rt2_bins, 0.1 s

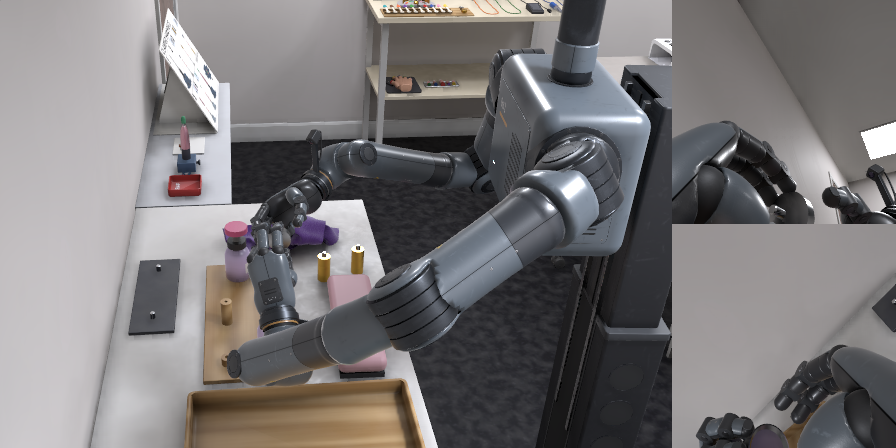R 505 -40 274, 1 100 0, 89 -1 -46, 53, tips 17 12 123, 27 82 124, 6 81 125, -13 41 67. L 503 1 270, -1 -100 0, -35 0 -94, 34, tips 17 -22 123, 26 -73 125, 6 -73 125, -14 -42 56. Base. Camera 438 1154 1002, -2 -86 -51, -100 1 2

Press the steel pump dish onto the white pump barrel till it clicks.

0 128 133 128 128 128 128 115 128 128 128 128 128 128 128 128 128 128 128 128 128 128 128 128 128 128 203 128 128 128 128 128 128 128 128 128 128 128 128 128 128 128
